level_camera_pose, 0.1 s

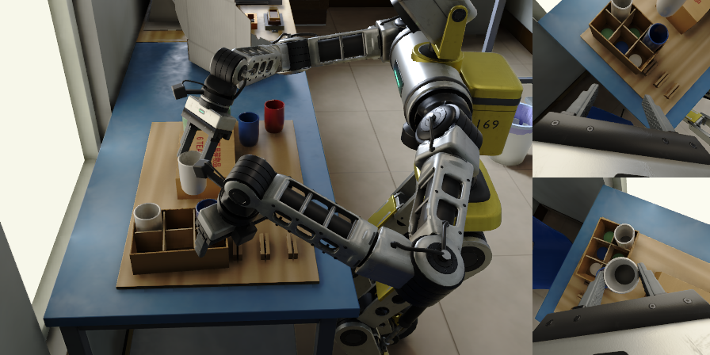R -146 672 936, -38 87 -33, -66 0 75, 56. L -68 679 705, -24 90 35, 82 0 58, 78. Base. Camera 860, 1 61 79, 100 -1 0
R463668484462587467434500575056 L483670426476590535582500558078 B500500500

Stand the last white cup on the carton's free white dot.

R469668471465587464428500569051
